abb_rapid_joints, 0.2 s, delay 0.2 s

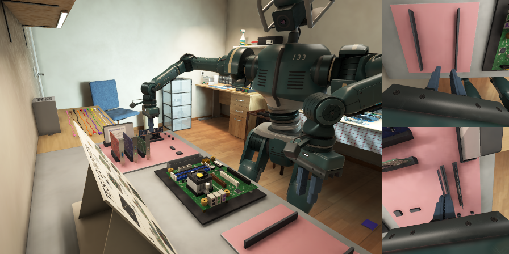R joints 41 95 -64 97 -88 67 19, 326 -546 81, 0 1 -100, -29 -96 -1, 1. L joints 107 43 -123 98 -80 68 18, 476 228 131, -1 1 -100, -52 -85 0, 24. Torso joints 419. Base. Camera 1000 319 443, -71 -63 -31, -66 75 1
T_ROB_R: MoveAbsJ [41.3,95.0,-64.4,96.6,-88.1,66.9,18.9], vmax, fine, tool0;
T_ROB_R: g_MoveTo 1.4;
T_ROB_L: MoveAbsJ [106.5,42.6,-123.0,97.8,-80.1,67.8,18.2], vmax, fine, tool0;
T_ROB_L: g_MoveTo 23.8;
Set_torso [419.1];
Set_base [0.0,0.0,0.0];

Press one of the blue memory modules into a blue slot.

T_ROB_R: MoveAbsJ [44.0,89.2,-58.3,106.9,-94.2,76.5,34.9], vmax, fine, tool0;
T_ROB_R: g_MoveTo 0.0;
T_ROB_L: MoveAbsJ [106.5,42.7,-123.0,97.9,-80.1,67.8,18.2], vmax, fine, tool0;
